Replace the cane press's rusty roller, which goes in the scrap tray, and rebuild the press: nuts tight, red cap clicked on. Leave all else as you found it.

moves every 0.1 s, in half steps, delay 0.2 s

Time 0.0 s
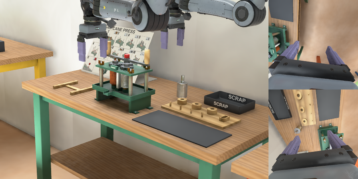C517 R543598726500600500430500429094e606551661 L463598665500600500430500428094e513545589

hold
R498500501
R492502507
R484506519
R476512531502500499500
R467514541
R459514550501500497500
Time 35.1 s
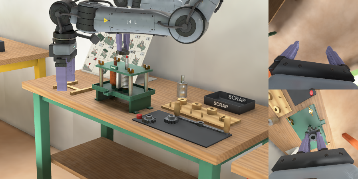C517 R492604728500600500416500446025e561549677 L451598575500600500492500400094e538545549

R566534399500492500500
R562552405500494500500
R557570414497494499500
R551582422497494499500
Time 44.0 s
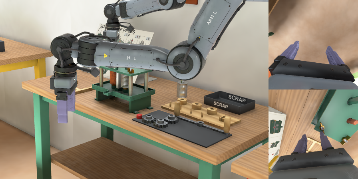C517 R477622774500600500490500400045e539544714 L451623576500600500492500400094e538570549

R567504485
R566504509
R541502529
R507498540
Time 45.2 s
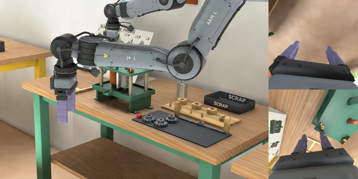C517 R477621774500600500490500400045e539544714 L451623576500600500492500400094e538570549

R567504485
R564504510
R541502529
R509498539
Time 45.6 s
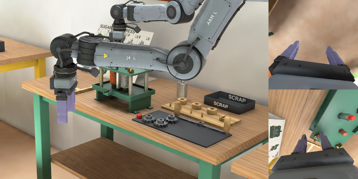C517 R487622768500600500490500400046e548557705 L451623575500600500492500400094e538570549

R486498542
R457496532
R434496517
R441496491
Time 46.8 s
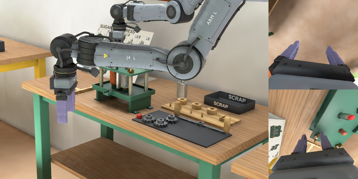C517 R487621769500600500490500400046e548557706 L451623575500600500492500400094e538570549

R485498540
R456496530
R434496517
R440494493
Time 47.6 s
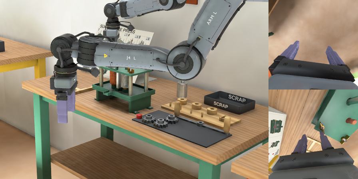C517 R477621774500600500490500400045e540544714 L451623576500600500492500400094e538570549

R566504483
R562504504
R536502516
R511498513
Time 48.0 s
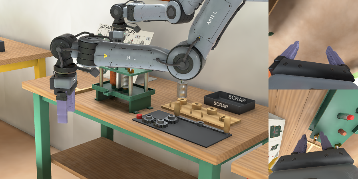C517 R487621768500600500490500400046e548557705 L451623575500600500492500400094e538570549

R501500502
R484500487
R469500476500504500500
R467504476500526500500
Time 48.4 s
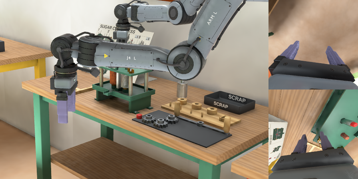C517 R489621770500600500490500400046e550558706 L451623575500600500492500400094e538570549

R477508485500548500488
R490510495500558500500
R497510499500554500460
R500506500500532500460
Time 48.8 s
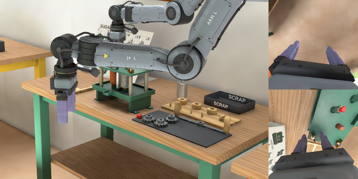C517 R483622766500600500466500406046e547558703 L451623575500600500492500400094e538570549

R500502500500512500460
R500500500500502500470
hold
R500500500
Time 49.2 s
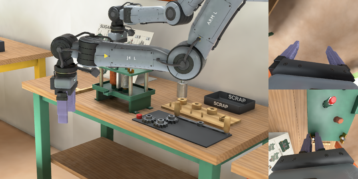C517 R483623766500600500447500415015e546558703 L451623575500600500492500400094e538570549

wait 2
R500494500 L500494500
R500482500e501484497 L500482500e500484500
R500466500e501466497 L500466500e500466500
R498456501e500458500 L498456501e500458500
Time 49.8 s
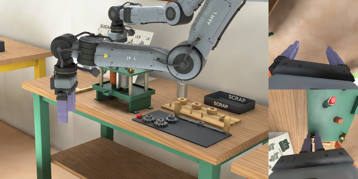C517 R483623766500600500447500415014e546558702 L451623575500600500492500400094e538570549

R498456501e502462499 L500456500e500460500
R500462500e502462499 L500462500e500462500
R500474500e503466501 L500476500e500466500
R500490500e503482501 Le500482500
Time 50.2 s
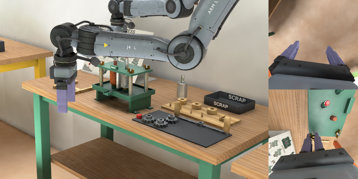C517 R483614766500600500447500415014e546550702 L451614575500600500492500400094e538562549

hold
hold
hold
hold
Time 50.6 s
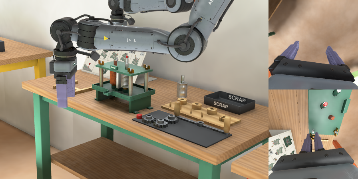C517 R483611766500600500447500415014e546545702 L451611575500600500492500400094e538558549

R513500484
R531500464
R553502437500500500500
R570502419
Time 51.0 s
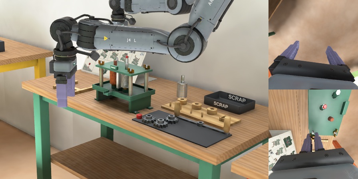C517 R485610763500600500447500415014e547547701 L451611576500600500492500400094e538558549

R579504409
R580508409
R579512409
R579518409
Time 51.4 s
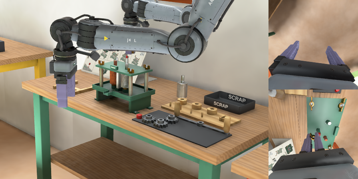C517 R500611746499600500447500415014e561560683 L451611575500600500492500400094e538558549

R575526411
R573538416
R562560427
R551582439
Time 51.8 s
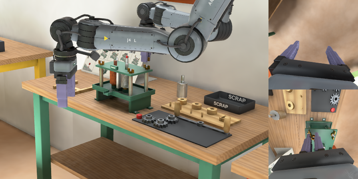C517 R517616726500600500447500415014e577566663 L451611575500600500492500400094e538558549

R544596448
R538604455
R524610469
R513612484
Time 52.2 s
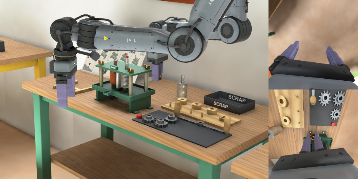C517 R527632714500600500447500415014e592565653 L451611575500600500492500400094e538558549

R504606494
R502594499
R500566500
R500538500
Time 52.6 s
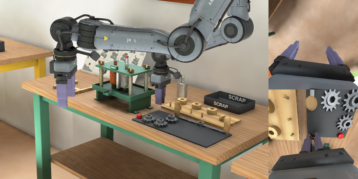C517 R531659709500600500447500415014e596565658 L451611575500600500492500400094e538558549

R500516500
R500504500
hold
hold
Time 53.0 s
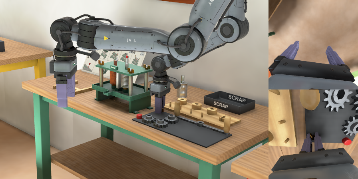C517 R531667710500600500447500415014e593566662 L451611575500600500492500400094e538558549

R500502500500500500518
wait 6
R500500500
hold
hold
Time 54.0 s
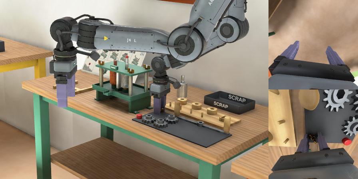C517 R531667709500600500447500415032e592566662 L451611575500600500492500400094e538558549

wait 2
R500480500
R500454500
R500424500
R496400501500500500514
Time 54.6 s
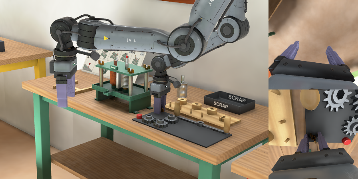C517 R531665710500600500447500415032e593566661 L451611575500600500492500400094e538558549

R474396504500490500500
R450404509500480500500
R436404512500476500500
R432404513499474498500
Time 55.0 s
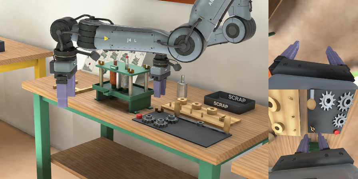C517 R529645710500600500450500413032e596565655 L452611575500600500492500400094e538558549

R428408513499470498500
R424418514500470500500
R420454514500468500500
R421490513500468500500
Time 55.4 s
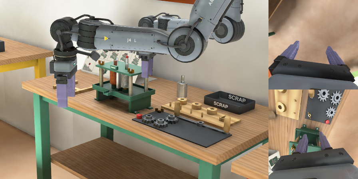C517 R514624712500600500469500405046e585566657 L451611575500600500492500400094e538558549

R452514508500480500500
R484524502
R500520500
hold
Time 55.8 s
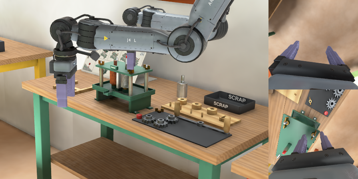C517 R499619715500600500489500401046e573565665 L451611576500600500492500400094e538558549

hold
hold
R483502489
R466502479
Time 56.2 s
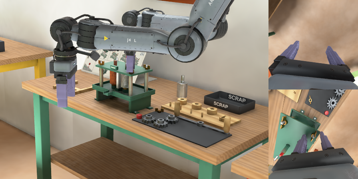C517 R499622715500600500489500401046e574565666 L451611575500600500492500400094e538558549

R463500471
R472498466
R491498461
R512500459
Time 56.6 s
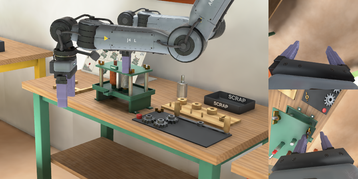C517 R494622711500600500489500401046e572565667 L451611576500600500492500400094e538558549

R543502468
R565502485
R561502508
R539500528
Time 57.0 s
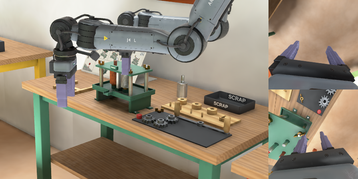C517 R496622704499600501490501401046e577566663 L451611575500600500492500400094e538558549

R509498539
R486498542
R459498533
R436498518
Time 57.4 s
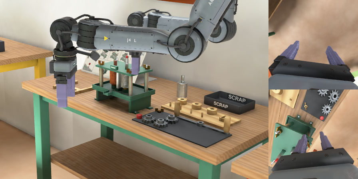C517 R504622707499600500490500401045e580566660 L451611575500600500492500400094e538558549

R438498494
R461498472
R493502460
R514500458
